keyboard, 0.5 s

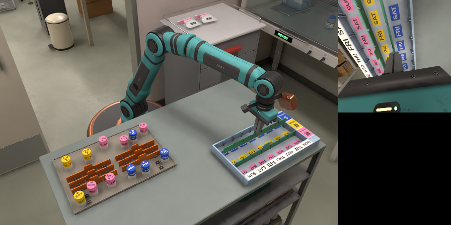R 347 903 931, -2 100 -1, -53 0 85, 2. Base. Camera 1869, -1 65 76, 100 2 0

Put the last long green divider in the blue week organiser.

> d1 f15 w1 l1 x2
